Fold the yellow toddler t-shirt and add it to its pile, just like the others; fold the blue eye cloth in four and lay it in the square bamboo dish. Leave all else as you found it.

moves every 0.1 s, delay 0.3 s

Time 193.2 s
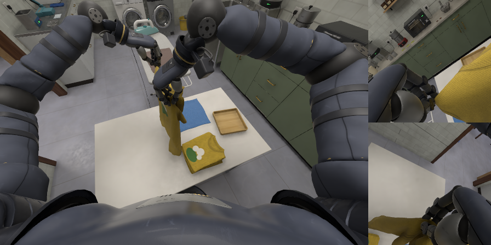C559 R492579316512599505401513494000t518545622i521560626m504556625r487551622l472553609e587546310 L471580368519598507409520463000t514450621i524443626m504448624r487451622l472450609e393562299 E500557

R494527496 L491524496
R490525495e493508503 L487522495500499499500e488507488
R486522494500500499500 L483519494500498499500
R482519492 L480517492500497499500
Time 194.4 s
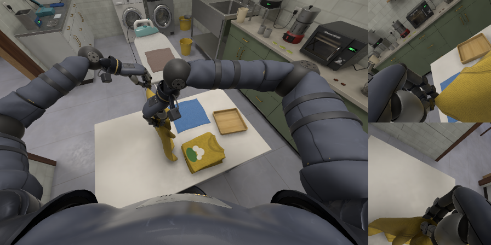C559 R477605310515599505401515494000t518545622i521560626m504556625r487551622l472553609e573558314 L456605362521597508413522456000t514450621i524443626m504448624r487451622l472450609e381572284 E500557

R482517491 L482515493499498499500
R482516492 L482515493499498499500
R484516492500500499500 L483514494500498499500
R486515492 L485513495500498499500
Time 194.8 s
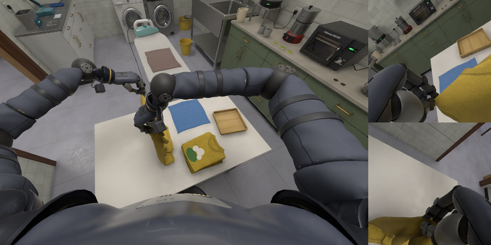C559 R469612307515599506401515494000t518545622i521560626m504556625r487551622l472553609e564561315 L447612358522597509415523453000t514450621i524443626m504448624r487451622l472450609e376573277 E500557

R487513493 L487512495500498499500
R488512494e487504499 L488510495
R490512495 L490509496500499499500
R491510495 L491508497
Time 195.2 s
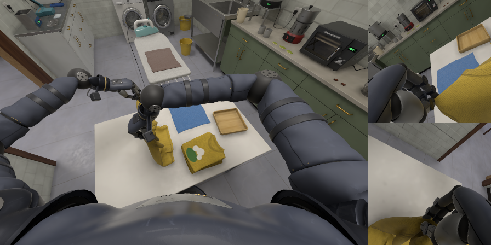C559 R462619304516599506402516494000t518545622i521560626m504556625r487551622l472553609e557565315 L441618356523597508416524451000t514450621i524444626m504448624r487451622l472450609e373574271 E500557

R493508495500500500500 L492506498500499500500
R496504497 L495503499
L499500500501499500500
hold
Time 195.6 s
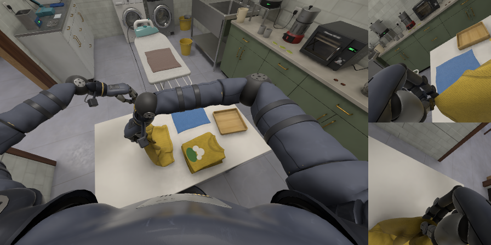C559 R457623302516599506402516494000t518545622i521560626m504556625r487551622l472553609e552567315 L436623354524597509417525449000t514450621i524444626m504448624r487451622l472450609e372575268 E500557

hold
hold
hold
hold
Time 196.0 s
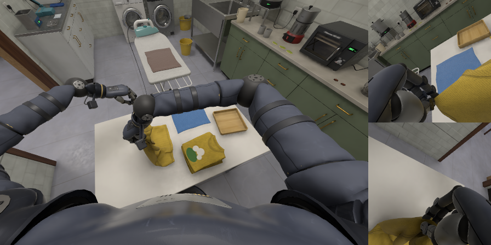C559 R456624302516599506402516494000t518545622i521560626m504556625r487551622l472553609e551568315 L435624353524597509418525449000t514450621i524444626m504448624r487451622l472450609e371575267 E500557

hold
hold
hold
hold
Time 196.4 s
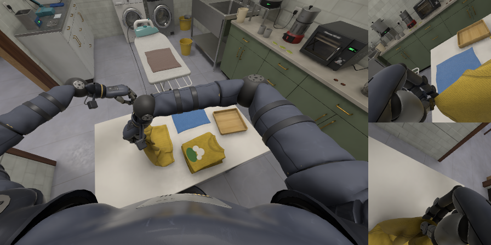C559 R456624302516599506402516494000t518545622i521560626m504556625r487551622l472553609e551568315 L435624353524597509418525449000t514450621i524444626m504448624r487451622l472450609e371575267 E500557

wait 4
R501500499 L501498501
L502498502 B500500502
R502500500 L502499502500501500500 B500500505
R502500500500501500500 L502499502 B500500507
R502500500 L503498502 B500500509
R504500500500501500500 L505498503500501500500e502498506 B500500511
R505500501500501500500 L507498504 B500500512
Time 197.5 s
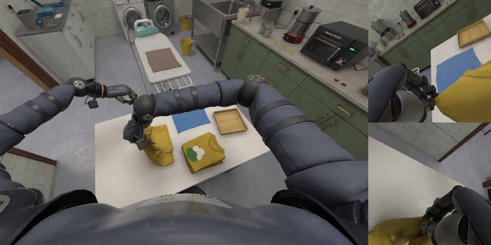C559 R456625302516599506402516494000t518545622i521560626m504556625r487551622l472553609e551568315 L436624354524597509418525449000t514450621i524444626m504448624r487451622l472450609e372576268 E500557

R506500502500502500500 L509498505500502500500 B500500513
R507500503500503500500 L511499506 B500500515
R508500503 L512499506501502500500 B500500517
R509500503500503499500 L513499506501503500500 B500500518
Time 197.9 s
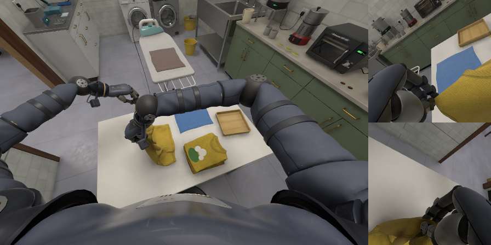C559 R458624302516599506401516496000t518545622i521560626m504556625r487551622l472553609e553568315 L438624355524597508417525450000t514450621i524444626m504448624r487451622l472450609e373575270 E500557

R510499503499503499500 L515498507500504499500 B500500519
R511500504499503500500 L517498508500504500500 B500500520
R512500504500504500500 L519498508500503500500 B500500521
R512500504500504500500 L520499508500503500500 B500500522
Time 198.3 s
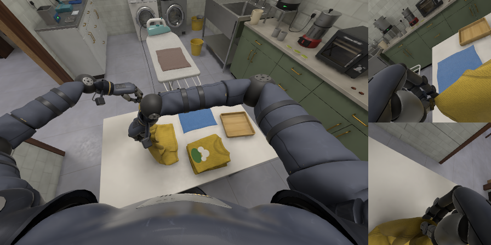C559 R461625304516598506401516500000t518545622i521560626m504556625r487551622l472553609e556568315 L443624357524597508415525453000t514450621i524444626m504448624r487451622l472450609e375577274 E500557

R513500504500504500500 L520499508500504500500 B500500523
R513500504500504500500 L521498508500505500500 B500500524
R514500504500505500500 L522498508501504500500 B500500524
R515500504499505500500 L523499507501504500500e514501516 B500500524
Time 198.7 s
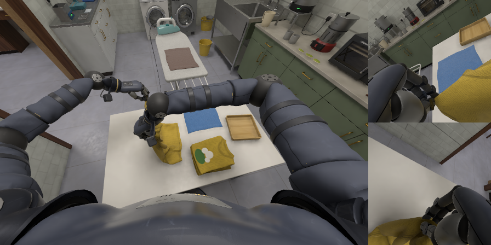C559 R466624306517598505402517505000t518545622i521560626m504556625r487551622l472553609e561568315 L451624360525597506413525458000t514450621i524444626m504448624r487451622l472450609e380579280 E500557

R515500503499504500500 L524499507500505500500e515500517 B500500524
R515500503500505500500 L525498507500505500500 B500500525
R515500503500505500500 L525498507500505500500 B500500525
R516499503500505500500e515495498 L524498507501504500500 B500500524
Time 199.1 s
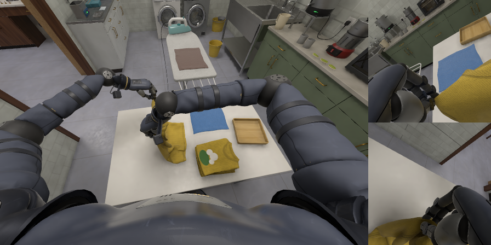C559 R472625308517598503402516512000t518545622i521560626m504556625r487551622l472553609e567568314 L460624363525597505410525464000t514450621i524444626m504448624r487451622l472450609e386581286 E500557

R516500503500505500500 L525499506501505499500 B500500524
R516500503500505500500 L525499505500505499500 B500500523
R516500502499504500500 L525498505500504500500 B500500523
R515500502499504500500 L525498504500504500500 B500500522
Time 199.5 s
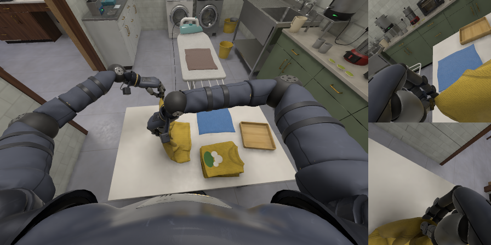C559 R478624310517599502403516519000t518545622i521560626m504556625r487551622l472553609e573567313 L471624365525597503408525470000t514450621i524444626m504448624r487451622l472450609e393582293 E500557

R514500501500504500500 L524498504500505500500 B500500521
R514500501500505500500 L523499503501505500500 B500500519
R514500501499505500500 L522499503501504500500e516497511 B500500518
R513499500499504499500 L521499502500504500500 B500500517
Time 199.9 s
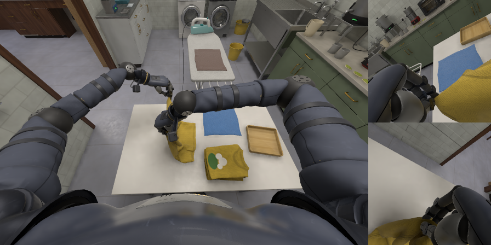C559 R485624311517599501405516525000t518545622i521560626m504556625r487551622l472553609e580567312 L481624367526597501406525476000t514450621i524444626m504448624r487451622l472450609e401583299 E500557

R512499500500503499500 L519498502500503500500 B500500516
R511500500500503500500 L518499502500503500500 B500500514
R510500500500503500500 L516498502500503500500 B500500513
R510500500500503500500 L516498501500503500500 B500500511
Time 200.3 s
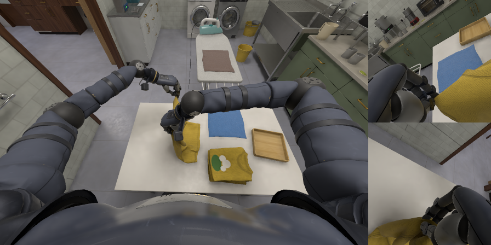C559 R491624312517598500406517531000t518545622i521560626m504556625r487551622l472553609e585566310 L491624368526597499405525483000t514450621i524444626m504448624r487451622l472450609e409582303 E500557

R509500499500503500500 L514498501501502500500 B500500509
R507500499 L512498500501502500500 B500500507
R506500499499502500500 L510498501500502499500 B500500506
R505500499 L508499501500502499500 B500500504
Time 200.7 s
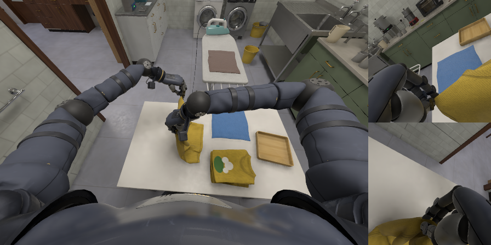C559 R495624312517598500408517535000t518545622i521560626m504556625r487551622l472553609e590566308 L498624368525597498404525487000t514450621i524444626m504448624r487451622l472450609e415582306 E500557

R504500499500501500500 L506499501
R503500499500501500500 L506498500500501500500
R502500499 L505498500
R502499498
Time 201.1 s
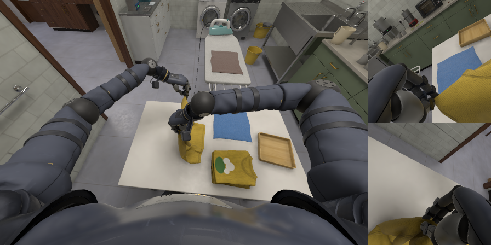C559 R498624312517598498409517538000t518545622i521560626m504556625r487551622l472553609e592566307 L502624368526597498404526490000t514450621i524444626m504448624r487451622l472450609e419583308 E500557

hold
R499500499 L500499501
hold
hold
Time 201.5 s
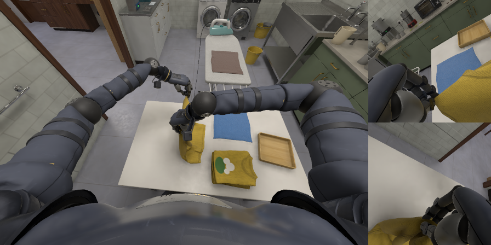C559 R499624312517598499409517539000t518545622i521560626m504556625r487551622l472553609e593566306 L504624368526597497404525491000t514450621i524444626m504448624r487451622l472450609e420583308 E500557

R500500500 L500500500
hold
hold
L500498500
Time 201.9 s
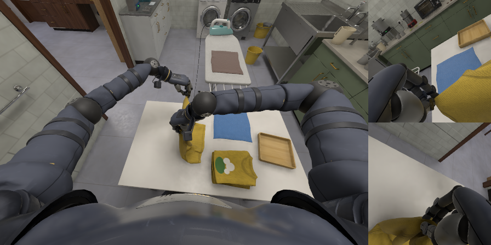C559 R499624312518598499409517539000t518545622i521560626m504556625r487551622l472553609e593566306 L504624368526597497404525491000t514450621i524444626m504448624r487451622l472450609e420583308 E500557

R500499499
Re500502501 Le499502501
Re500504501 Le498505502
Re500506501 Le498507502
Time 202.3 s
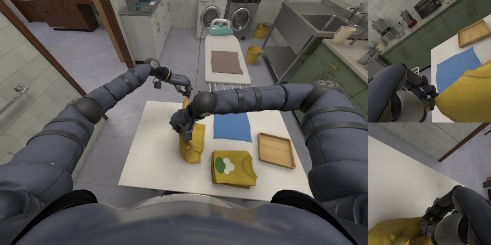C559 R499624313518598499409517539000t518545622i521560626m504556625r487551622l472553609e593566306 L504624368526597497404525491000t514450621i524444626m504448624r487451622l472450609e420583308 E500557

Re500506502 L499497501e498507502
R499499499e500507502 Le498508503
Re500507502 Le498509503
R500499499e500507501 Le498509503
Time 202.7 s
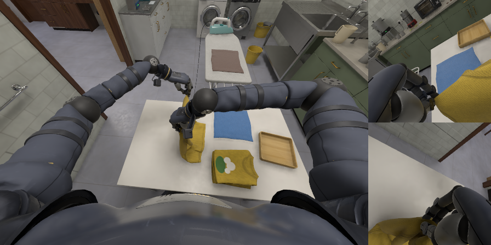C559 R499621313517598499409517539000t518545622i521560626m504556625r487551622l472553609e593564307 L504620368526597497404525491000t514450621i524444626m504448624r487451622l472450609e420581308 E500557

Re500507501 Le498509503
Re500508501 Le499509503
Re499508501 Le499509503
Re499508501 Le499509503
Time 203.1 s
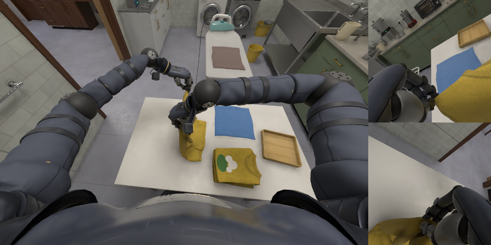C559 R499613313517598499409517539000t518545622i521560626m504556625r487551622l472553609e594560307 L504613368526597497404525491000t514450621i524444626m504448624r487451622l472450609e419578309 E500557

Re499509501 L500499500e500510503
Re499508501 Le500509503
R500500499e499506500 Le500507502
Re499505500 Le500505502
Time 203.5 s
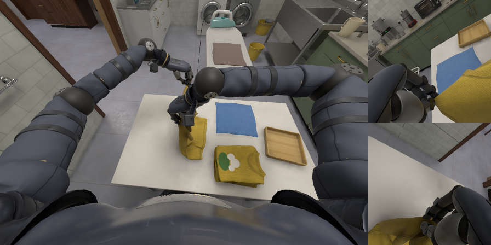C559 R499604313517598499409517539000t518545622i521560626m504556625r487551622l472553609e593555308 L504604368526597497404525491000t514450621i524444626m504448624r487451622l472450609e418573310 E500557

L500498500
R500501499i499480492
hold
hold
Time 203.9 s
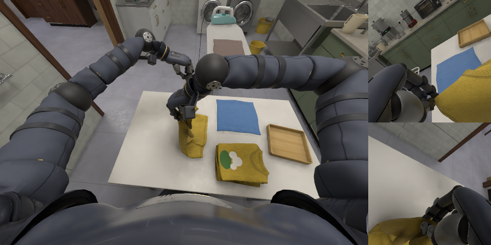C559 R499597312517598499409517539000t518545622i521560626m504556625r487551622l472553609e593551308 L504597368526597497404525491000t514450621i524444626m504448624r487451622l472450609e418570311 E500557

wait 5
R499501500 L499500500
R496503500 L496502501
R492506500 L492504501
R488509500 L488507501500499499500
